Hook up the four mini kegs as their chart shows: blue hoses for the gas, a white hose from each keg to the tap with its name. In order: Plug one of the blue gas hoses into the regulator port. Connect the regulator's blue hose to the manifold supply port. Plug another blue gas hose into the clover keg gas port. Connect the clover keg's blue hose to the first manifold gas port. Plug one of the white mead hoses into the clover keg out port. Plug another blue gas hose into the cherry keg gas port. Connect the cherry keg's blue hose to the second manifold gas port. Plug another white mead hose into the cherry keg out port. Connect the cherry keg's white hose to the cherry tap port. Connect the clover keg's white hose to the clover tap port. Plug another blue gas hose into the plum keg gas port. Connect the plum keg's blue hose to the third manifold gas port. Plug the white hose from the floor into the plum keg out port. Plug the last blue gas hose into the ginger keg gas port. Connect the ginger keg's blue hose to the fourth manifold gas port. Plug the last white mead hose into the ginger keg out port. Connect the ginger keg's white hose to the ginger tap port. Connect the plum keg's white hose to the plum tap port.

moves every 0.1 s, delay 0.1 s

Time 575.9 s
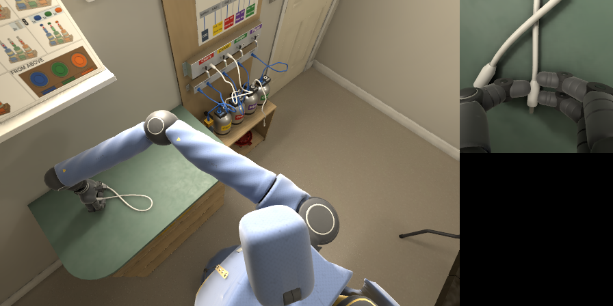C561 R348787338500600500517500401007t500481658i515509660m485511660e447662364

hold
hold
hold
R501500499
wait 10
R501499499
R501498498
R502491497t500517491
R503482496t500514493i500489494m500487494
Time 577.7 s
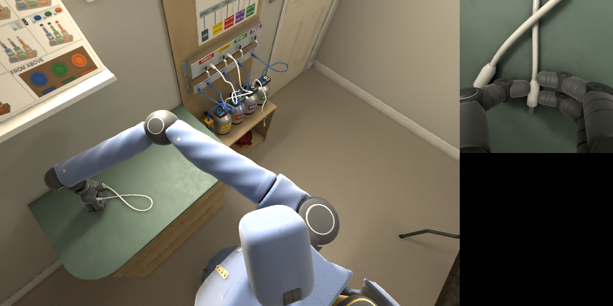C561 R348786338500600500517500401007t500481658i515509660m485511660e448661365

R506470495m500488494
R509461494499502502500
R513453491496505505500t500515492m500487493
R517449490493508508500t500517490i500487492m500485492e535475538
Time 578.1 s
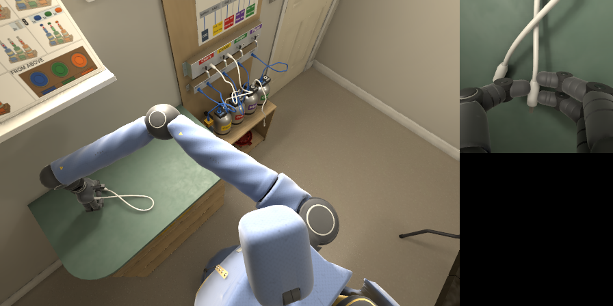C561 R350776336499600499516500401007t500481659i515509660m485511660e451655368

R519448489491511512500t500518489i500486491m500484491e545468543
R520449488488513514500t500519489i500485491m500483491e553469546
R522451487486513515500e559486551
R523451487484514515500e561503553
